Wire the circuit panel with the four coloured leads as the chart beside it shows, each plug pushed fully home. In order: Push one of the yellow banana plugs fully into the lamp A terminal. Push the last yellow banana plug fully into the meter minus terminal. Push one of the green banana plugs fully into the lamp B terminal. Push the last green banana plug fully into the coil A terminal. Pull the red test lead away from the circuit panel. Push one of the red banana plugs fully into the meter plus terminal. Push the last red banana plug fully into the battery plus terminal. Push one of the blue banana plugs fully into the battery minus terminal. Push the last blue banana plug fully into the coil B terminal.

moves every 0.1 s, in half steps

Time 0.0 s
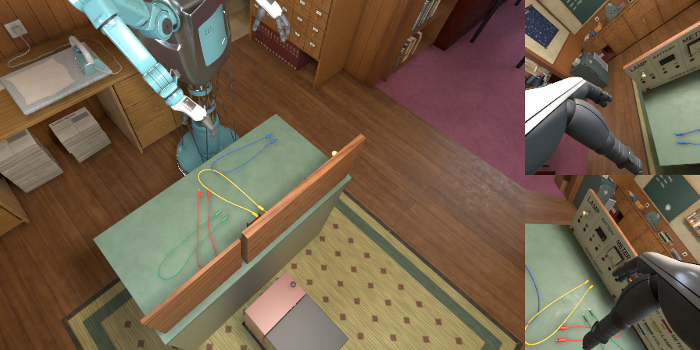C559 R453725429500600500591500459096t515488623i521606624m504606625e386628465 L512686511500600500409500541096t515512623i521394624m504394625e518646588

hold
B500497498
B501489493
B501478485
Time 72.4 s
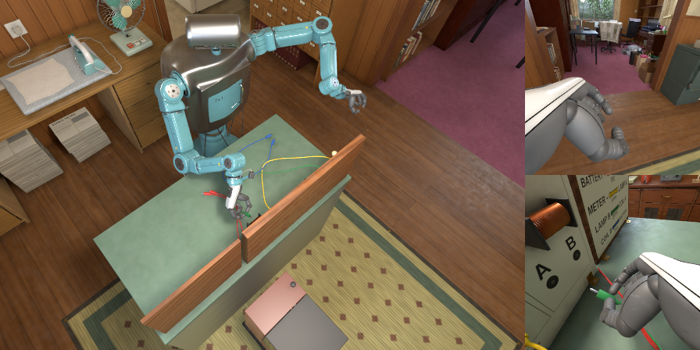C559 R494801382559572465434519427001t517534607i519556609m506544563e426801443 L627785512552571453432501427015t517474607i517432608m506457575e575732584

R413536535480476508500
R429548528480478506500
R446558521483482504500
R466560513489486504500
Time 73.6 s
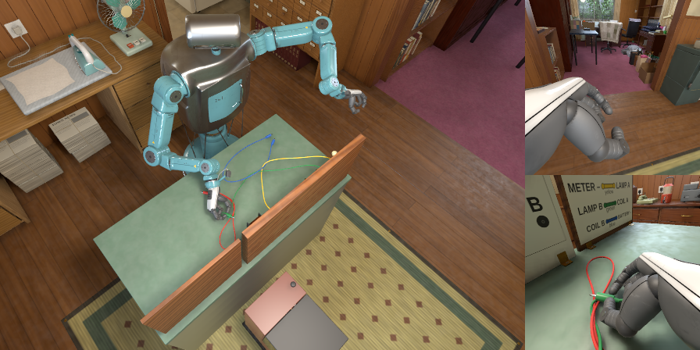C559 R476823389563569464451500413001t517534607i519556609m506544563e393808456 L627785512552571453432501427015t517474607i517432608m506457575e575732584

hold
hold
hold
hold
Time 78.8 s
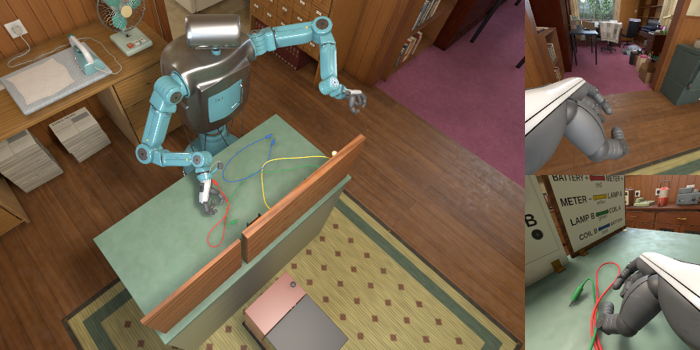C559 R468815394563569464450500413014t517526607i517568608m506543574e385806456 L627785512552571453432501427015t517474607i517432608m506457575e575732584

hold
hold
hold
hold
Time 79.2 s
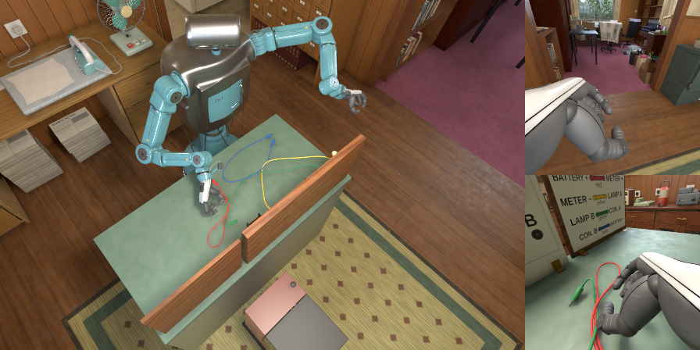C559 R468815394563569464450500413014t517526607i517568608m506543574e385806456 L627785512552571453432501427015t517474607i517432608m506457575e575732584

hold
hold
R500494500
R500484500
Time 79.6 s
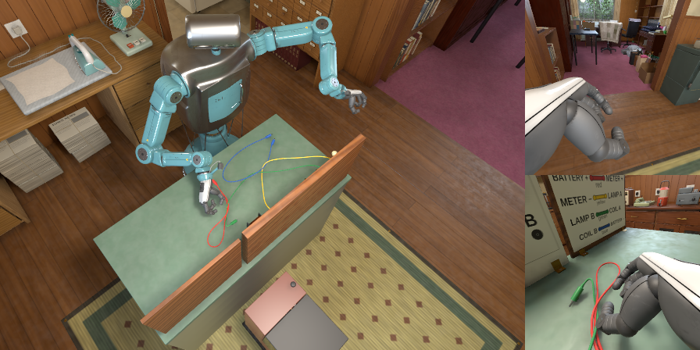C559 R468815394563569464450500413014t517526607i517568608m506543574e385806456 L627785512552571453432501427015t517474607i517432608m506457575e575732584

R500460500
R500436500e513486470
R500416500e519480457
R500406500e528478453
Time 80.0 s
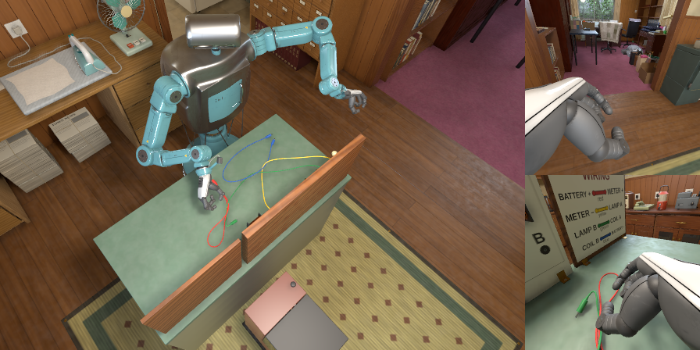C559 R468802394563569464450500413014t517526607i517568608m506543574e388803450 L627785512552571453432501427015t517474607i517432608m506457575e575732584

R500410500e532478456
R500424500
R500448500
R500472500
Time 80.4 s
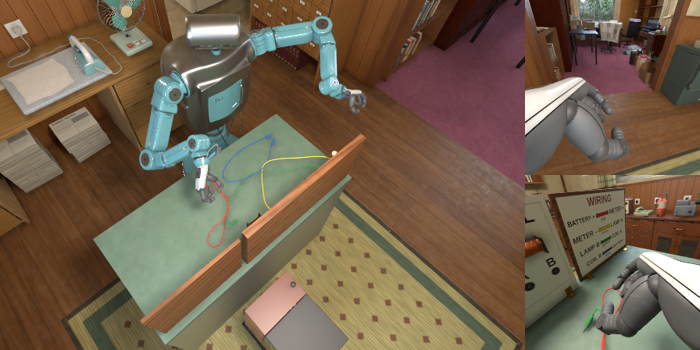C559 R468786394563569464450500413014t517526607i517568608m506543574e394799442 L627785512552571453432501427015t517474607i517432608m506457575e575732584

R500490500
hold
hold
B500499500
B500492500
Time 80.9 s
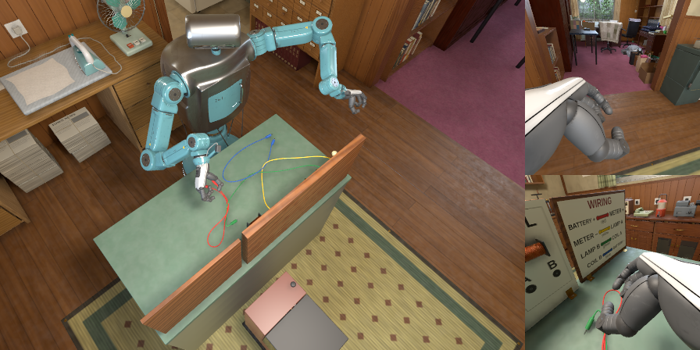C559 R468785394563569464450500413014t517526607i517568608m506543574e394799442 L627785512552571453432501427015t517474607i517432608m506457575e575732584

B500480500
B500466501
R497502495 B500454501
B500446501
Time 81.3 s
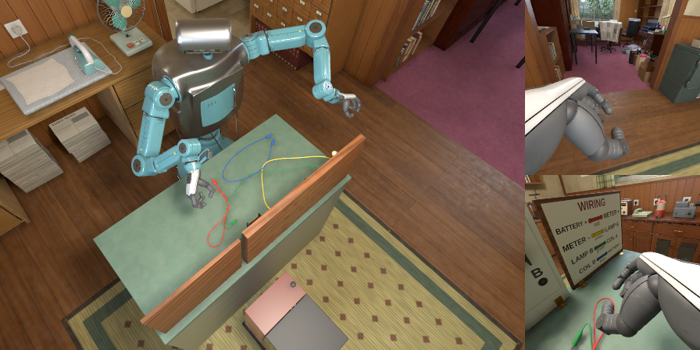C559 R458785384563569464451500413014t517526607i517568608m506543574e385799432 L617785503552571453432501427015t517474607i517432608m506457575e565732575

B500442500
B500442500
B500445501
B500452501
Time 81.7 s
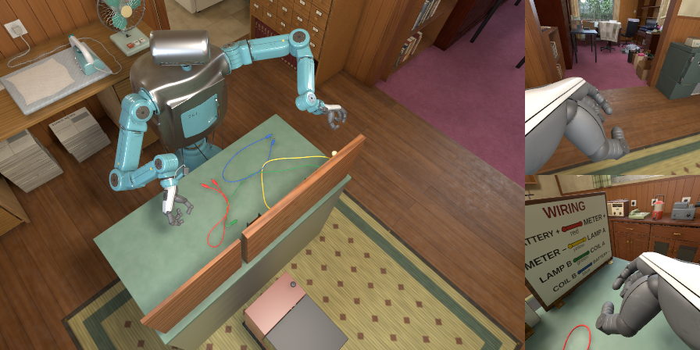C559 R439785367563569465451500413014t517526607i517568608m506543574e366799414 L598785485552571453432501426015t517474607i517432608m506457575e546732558

B500463501
B500476500
B500489500
hold
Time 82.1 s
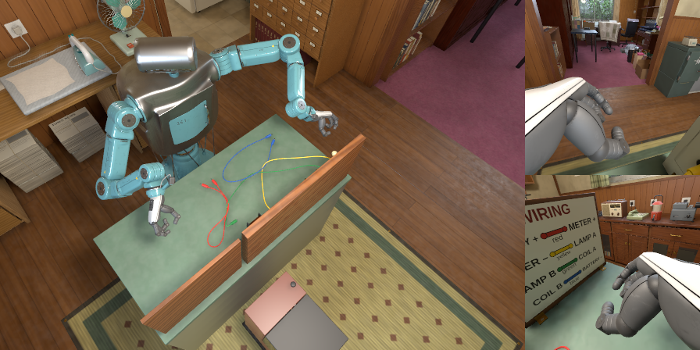C559 R431785358563569465451500413014t517526607i517568608m506543574e357799406 L589785477552571453432501426015t517474607i517432608m506457575e537732549

hold
hold
hold
hold
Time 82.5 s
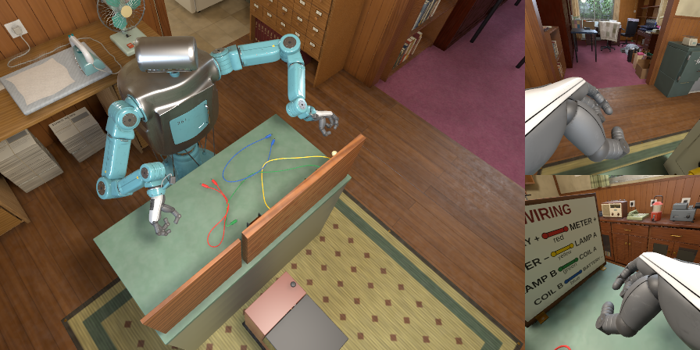C559 R431785359563569465451500413014t517526607i517568608m506543574e358799406 L590785478552571453432501426015t517474607i517432608m506457575e537732550

hold
R508500502500494500500
R516502501500486500500
R528504502502476502500
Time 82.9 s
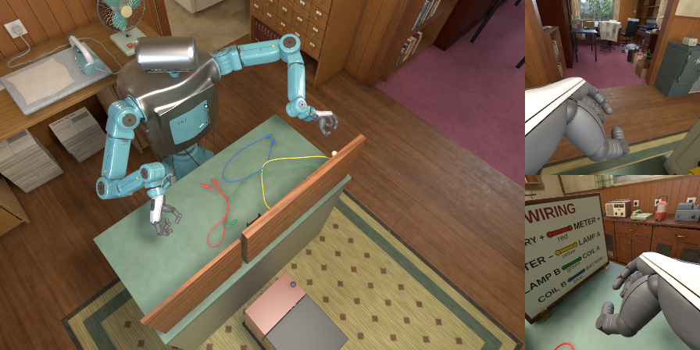C559 R433785359564569468455500411014t517526607i517568608m506543574e357799406 L590785478552571453432501426015t517474607i517432608m506457575e537732550

R542506505501466504500
R548506504501462504500
R548506504502462502500
R548506504500460502500
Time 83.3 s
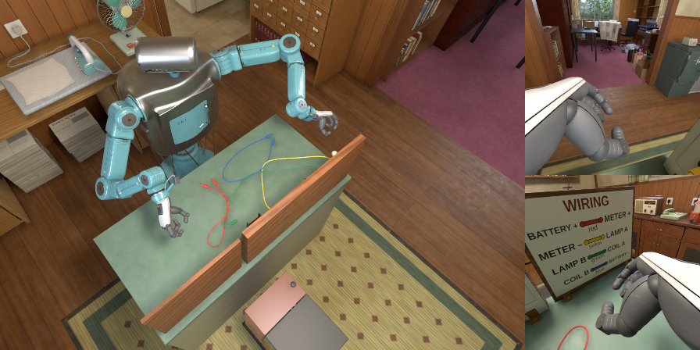C559 R443787361568572486480500402014t517526607i517568608m506543574e358797405 L590785478552571453432501426015t517474607i517432608m506457575e537732550

R548506506500460502500
R548508506500460502500
R546508504500460502500
R546510504499460504500
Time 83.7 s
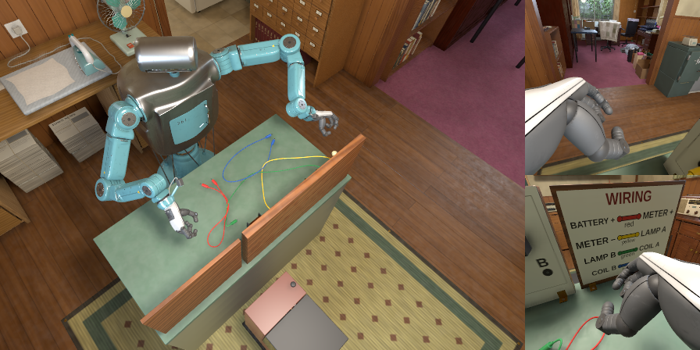C559 R453789362568573506509500400014t517526607i517568608m506543574e359795402 L590785478552571453432501426015t517474607i517432608m506457575e537732550

R546510504499462504500
R546512504499462504500
R546514506500460502500
R546514506500460502500
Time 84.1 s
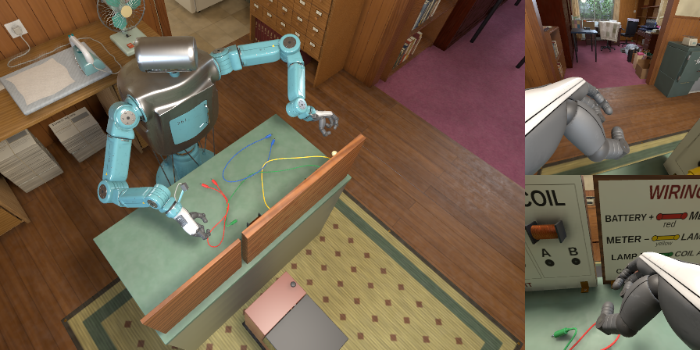C559 R463791364561575525538500407014t517526607i517568608m506543574e364792398 L590785478552571453432501426015t517474607i517432608m506457575e537732550

R544514503497462503500
R542518503497462503500
R540522504498460502500
R538526504498460502500
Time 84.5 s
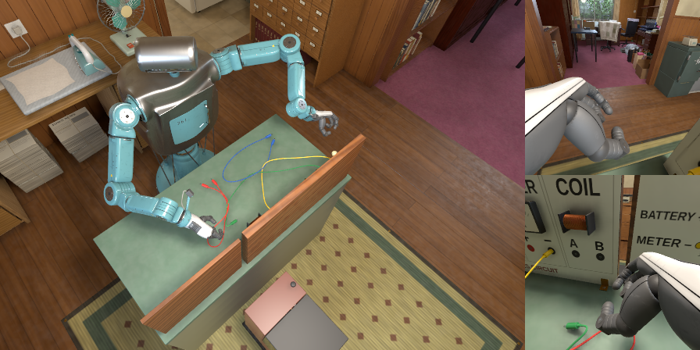C559 R471795366550577540563500422014t517526607i517568608m506543574e373789395 L590785478552571453432501426015t517474607i517432608m506457575e537732550

R536530504498462502500
R532538505495462503500
R529544506495460503500
R527548508496460501500
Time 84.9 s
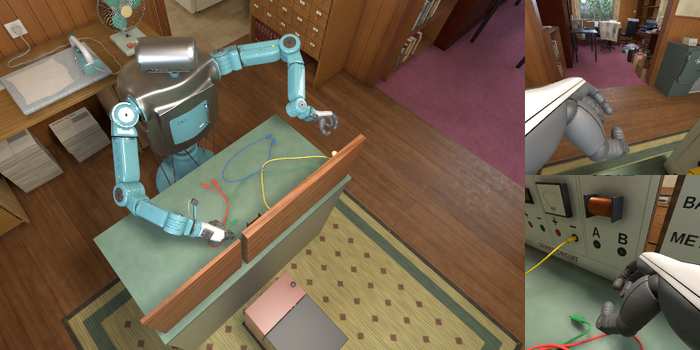C559 R478803367535578551583500444014t517526607i517568608m506543574e383787394 L590785478552571453432501426015t517474607i517432608m506457575e537732550

R525552509496462501500
R520556512496464501500
R516554514496466501500
R508540510498476502500
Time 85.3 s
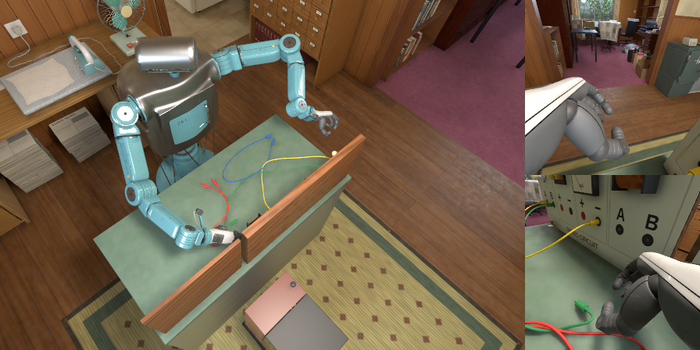C559 R482814370520580557595499468014t517526607i517568608m506543574e395784395 L590785478552571453432501426015t517474607i517432608m506457575e537732550

R505524507498486502500
R502512502
hold
R498500500500500500500
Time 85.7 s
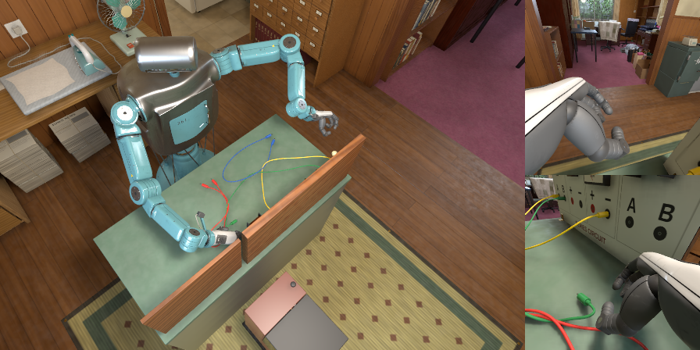C559 R482818371516580557597500474014t517526607i517568608m506543574e398783395 L590785478552571453432501426015t517474607i517432608m506457575e537732550

hold
R500500502
R504504511500506500500
R505510524500512500500
R508516539500518500500
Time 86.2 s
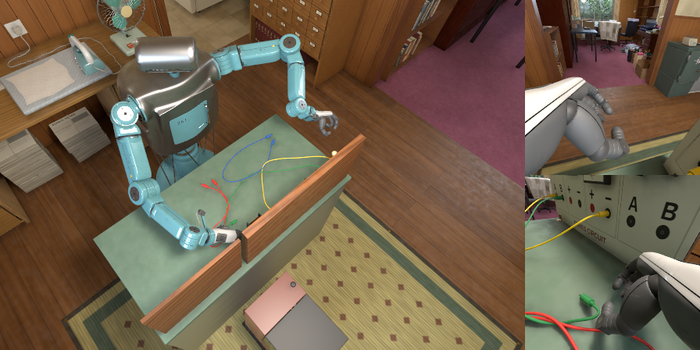C559 R483819373518580557595500470014t517526607i517568608m506543574e395786396 L590785478552571453432501426015t517474607i517432608m506457575e537732550

R512522550500520500500
R510528539500514500500
R506528522500508500500
R502522509
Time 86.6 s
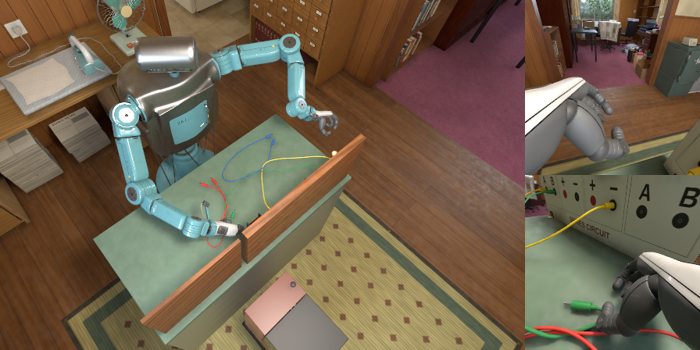C559 R485824381524581554592500460014t517526607i517568608m506543574e390794400 L590785478552571453432501426015t517474607i517432608m506457575e537732550

R501514504
R500508500
hold
hold
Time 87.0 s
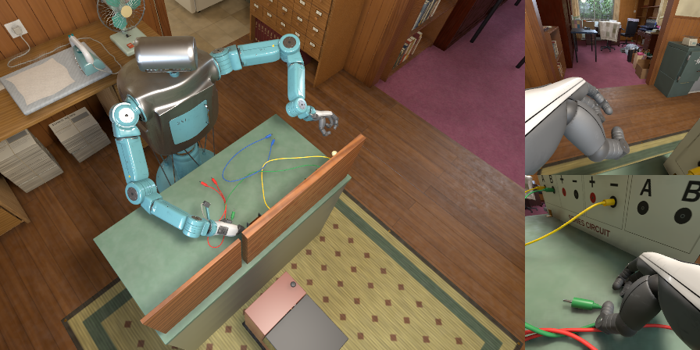C559 R485825381524580554592500460014t518526606i517568608m506543574e390794401 L590785478552571453432501426015t517474607i517432608m506457575e537732550

hold
R500498502t499499501
R500488502
R500472500
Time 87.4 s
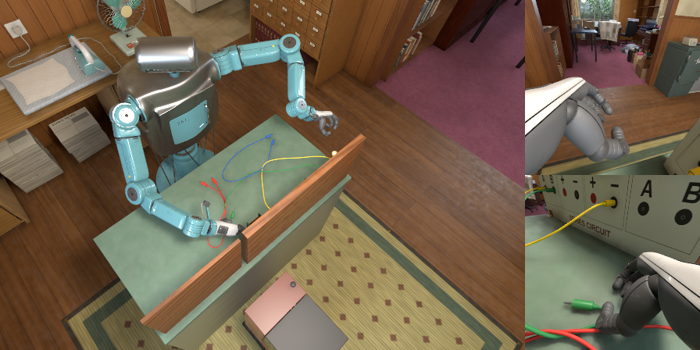C559 R485824381524581554592500460014t517526607i517568608m506543574e390794401 L590785478552571453432501426015t517474607i517432608m506457575e537732550

R500458498
R500466500
R500480500
hold
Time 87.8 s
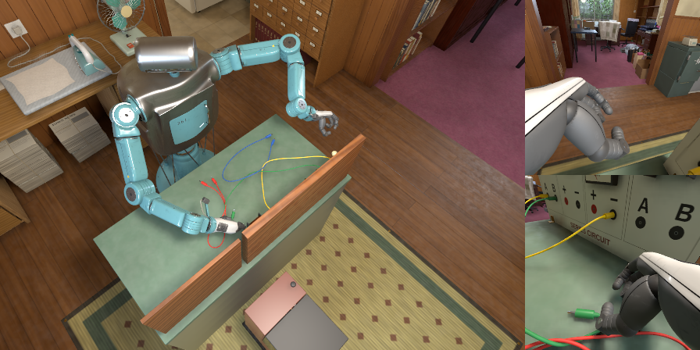C559 R485818381524581554592500460015t517526607i517568608m506543574e390792399 L590785478552571453432501426015t517474607i517432608m506457575e537732550

hold
hold
R499502506502494498500
R497506512504488499500
